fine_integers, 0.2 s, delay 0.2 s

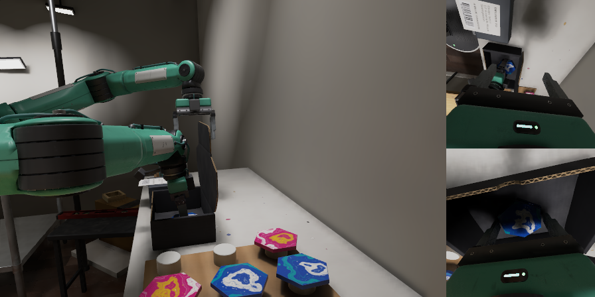R 651 20 26, 14 1 -99, 1 100 1, 96. L 715 179 227, 0 -21 -98, 100 -2 0, 104. Base. Camera 593 -729 345, 22 96 -17, 97 -23 -3
65069,2010,2616,198,29981,138,9551,71475,17860,22686,21276,20949,-2265,10400,0,0,0

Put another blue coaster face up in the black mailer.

65038,2008,3320,200,29973,143,10442,71467,17834,22700,21283,20957,-2256,10400,1,-7,0
